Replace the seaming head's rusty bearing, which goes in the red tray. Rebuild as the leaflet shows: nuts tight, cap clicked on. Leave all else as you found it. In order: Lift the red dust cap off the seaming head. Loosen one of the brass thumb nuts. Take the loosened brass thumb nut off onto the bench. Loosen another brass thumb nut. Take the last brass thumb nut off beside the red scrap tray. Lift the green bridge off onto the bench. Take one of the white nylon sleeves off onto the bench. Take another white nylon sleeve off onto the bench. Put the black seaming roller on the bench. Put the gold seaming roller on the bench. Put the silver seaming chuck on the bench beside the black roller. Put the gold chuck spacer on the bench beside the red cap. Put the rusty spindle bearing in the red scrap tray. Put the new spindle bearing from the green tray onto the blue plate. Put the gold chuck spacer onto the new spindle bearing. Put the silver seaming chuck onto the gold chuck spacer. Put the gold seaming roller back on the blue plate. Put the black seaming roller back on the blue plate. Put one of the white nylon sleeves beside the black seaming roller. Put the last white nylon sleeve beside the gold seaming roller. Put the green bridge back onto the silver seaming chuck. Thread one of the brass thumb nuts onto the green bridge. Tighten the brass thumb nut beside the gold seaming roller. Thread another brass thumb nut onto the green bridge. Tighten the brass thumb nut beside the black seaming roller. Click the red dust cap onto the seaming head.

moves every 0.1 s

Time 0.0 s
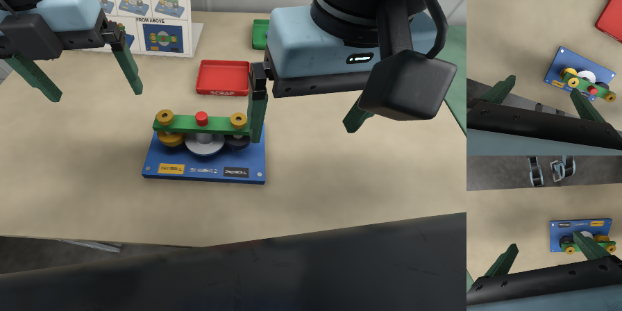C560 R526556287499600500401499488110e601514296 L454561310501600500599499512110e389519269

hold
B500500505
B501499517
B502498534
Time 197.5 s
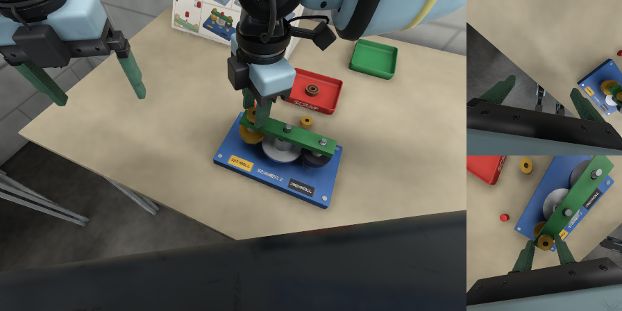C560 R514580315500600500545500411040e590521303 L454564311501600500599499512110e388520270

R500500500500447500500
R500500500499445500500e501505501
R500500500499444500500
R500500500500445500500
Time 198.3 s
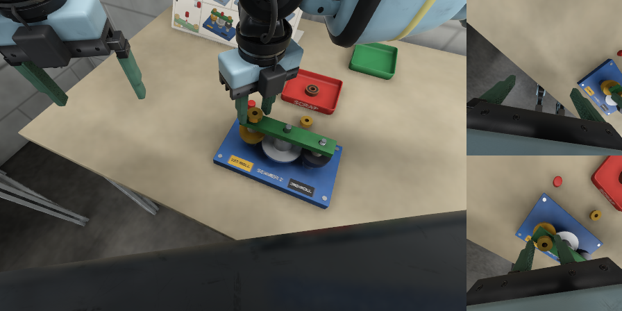C560 R514580315500600500585500552040e590527304 L454564311501600500599499512110e388520270

R500500500499444500500
R500500500500445500500e500503501
R500500500500445500500
R500500500499445500500
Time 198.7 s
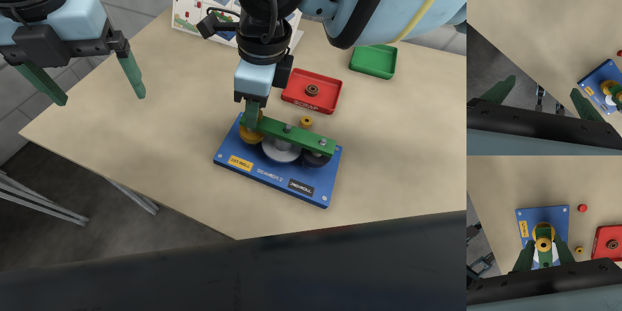C560 R514580315500600501518499598040e590529305 L454564311501600500599499512110e388520270

R500500500499445500500
R500500500500444500500
R500500500500444500500e501502500
R500500500499446500500
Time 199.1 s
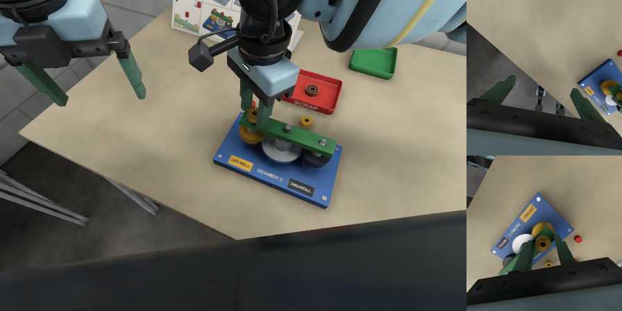C560 R514580315500600501439499579040e590532305 L454564311501600500599499512110e388521270

R500500500499445500500
R500501499499444500500
R500500500500445500500
R500500500500445500500
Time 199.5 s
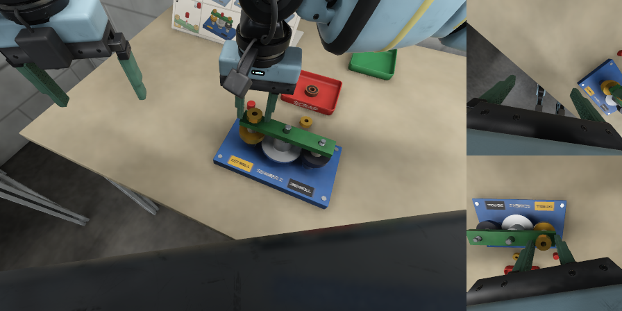C560 R514580315500600500400500508040e590535305 L454564311501600500599499512110e388521270

R500500500500445500500e500500500
R500500500499445500500
R500500500499445500500
R500500500500449500478
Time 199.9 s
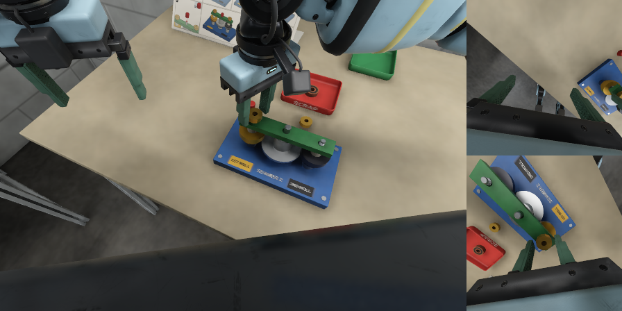C560 R514580315500600500427500432040e590536305 L454564311501600500599499512110e388521270

R500500500500468500500
R500500500500488500500
hold
hold
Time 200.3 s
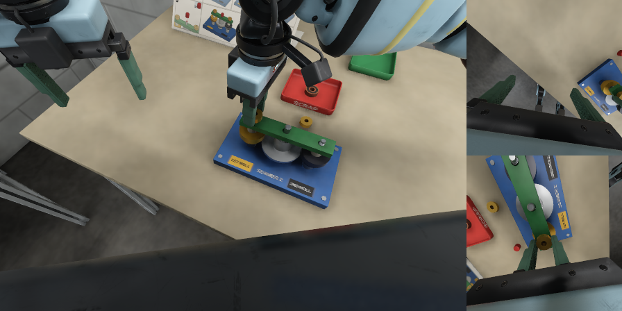C560 R514580315499600500450500414028e589537306 L454564311501600500599499512110e388521270

hold
hold
R500500500500523500500
R500500500501546500500e499495500
R500500500501555500500
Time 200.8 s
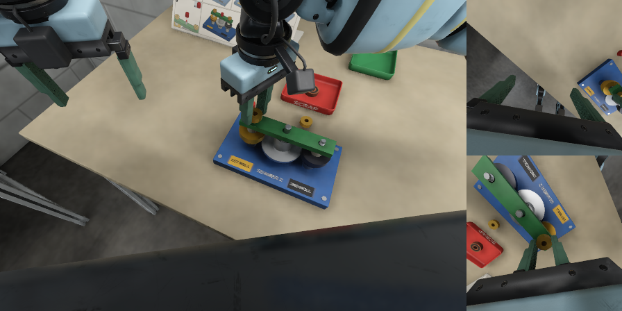C560 R514580315499600500417500444028e589535305 L454564311501600500599499512110e388520270

R500500500500556500500
R500500500500555499500
R499500500501555499500e498494500
R499500500501555500500
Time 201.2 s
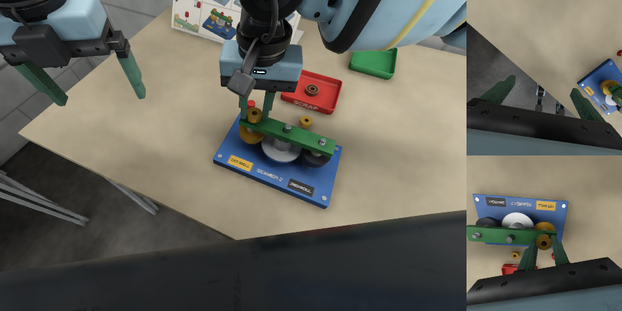C560 R514580315500600500403500523028e590534305 L454564311501600500599499512110e388520270

R499500500501555500500
R498500500500556500500e498495500
R498500500501556500500
R498500500501555500500
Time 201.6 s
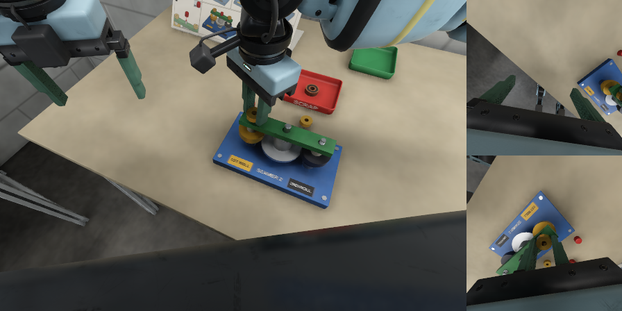C560 R515580315501600500452500588028e590532305 L454564311501600500599499512110e388520270

R498500501501556501500e500492499
R497500501501556501500
R497500501501555501500
R497500502501555500500
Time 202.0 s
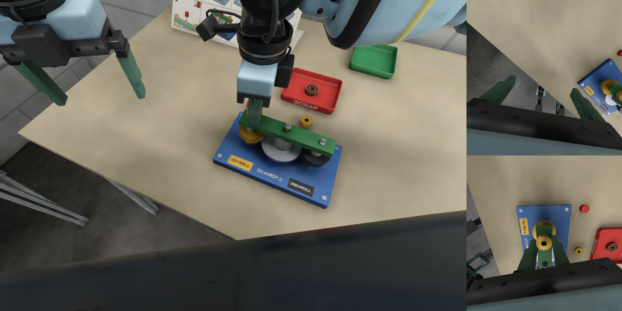C560 R515580314500600499533501594028e590529305 L454564311501600500599499512110e388520270

R497500502502556500500
R497500502502555500500e499493499
R498500503502555501500
R498500503502555500500
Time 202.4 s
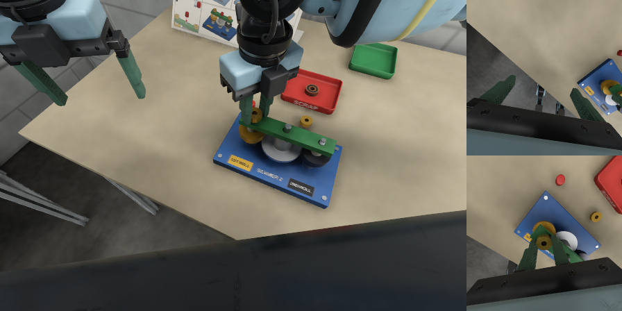C560 R514580314500600499592501539028e590527304 L454564311501600500599499512110e388520270

R498500503502556500500e499493499
R498500503502556500500
R499500504502555500500
R499500504502555499500e500490498
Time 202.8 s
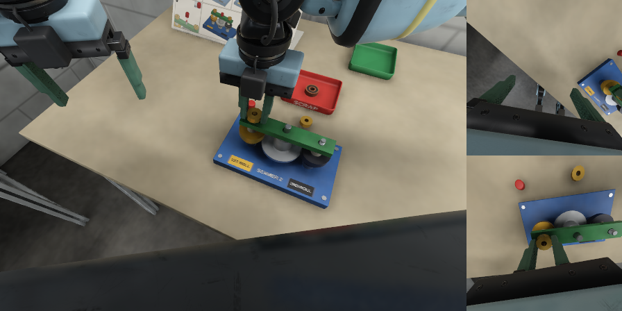C560 R514580314499600499591500458028e590525304 L454564311501600500599499512110e388520270

R499500504501556499500e497488498
R500500503501556500500
R500500503501551500512
R500500503501533499500
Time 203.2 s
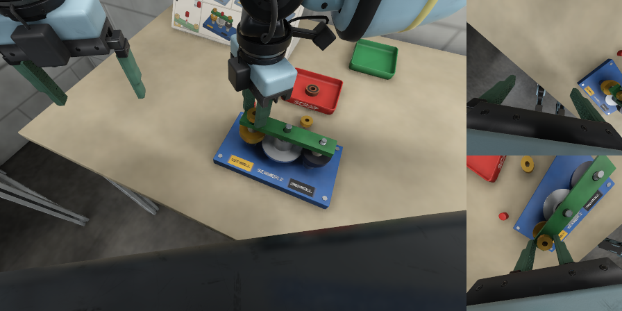C560 R514580315499600500535500406040e590521303 L454564311501600500599499512110e388520270

R500500501501508499500
R500500500500478500500
R500500500500455500500
R500500500500447500500
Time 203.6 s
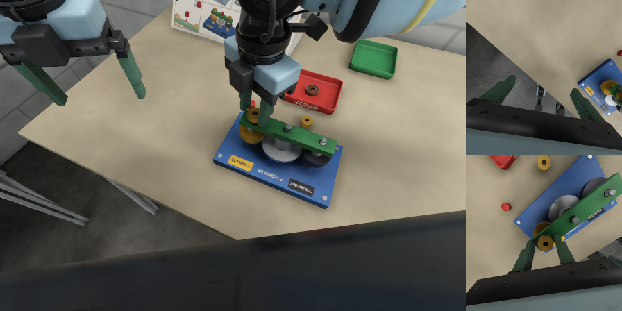C560 R514580315500600501570501428040e590523303 L454564311501600500599499512110e388520270

R500500500499445500500e501505501
R500501500499445500500
R500500500500444500500
R500500500500445500500
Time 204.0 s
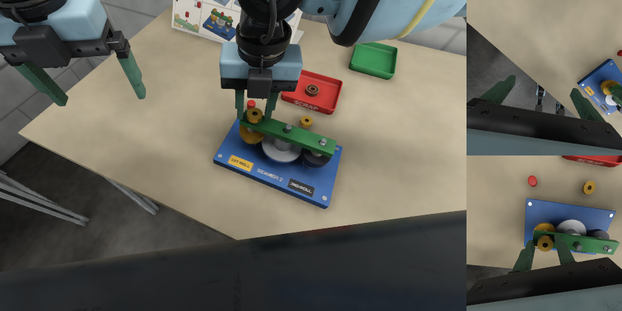C560 R514580315500600500600500503040e590526304 L454564311501600500599499512110e388520270

R500500500499445500500
R500500500499445500500e499505501
R500500500500444500500
R500500500500444500500
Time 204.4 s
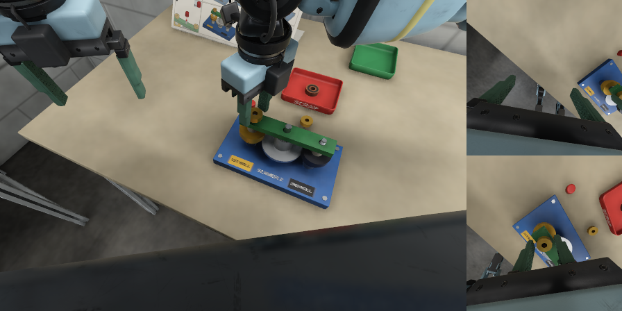C560 R514580315500600500565500576040e590528304 L454564311501600500599499512110e388520270

R500500500499445500500e500504501
R500500500499445500500
R500500499500445500500
R500501499500445500500
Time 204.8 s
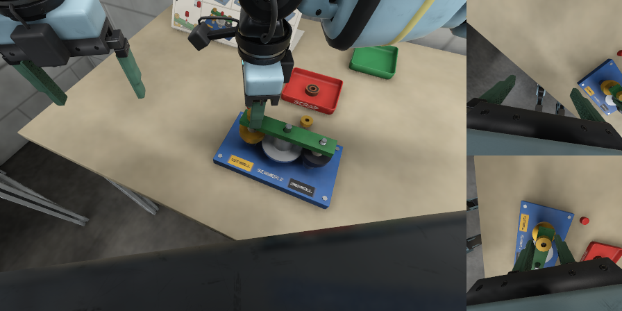C560 R514580315500600500487500599040e590530305 L454563311501600500599499512110e388520270

R500500500499445500500e501502500
R500500500499444500500
R500500500499445500500
R500501500499445500500
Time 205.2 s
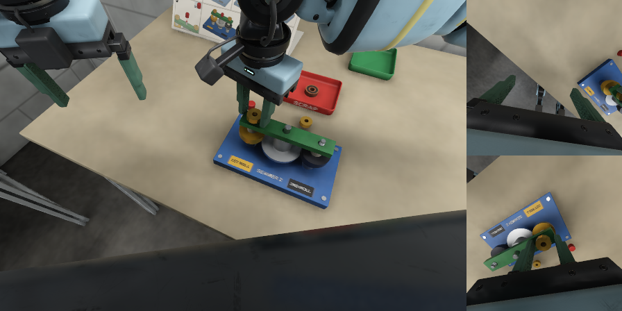C560 R514581315500600500418500557040e590533305 L454565311501600500599499512110e388521270

R500500500500444500500
R500500500500445500500
R500500500499445500500e501500500
R499500500499445500500
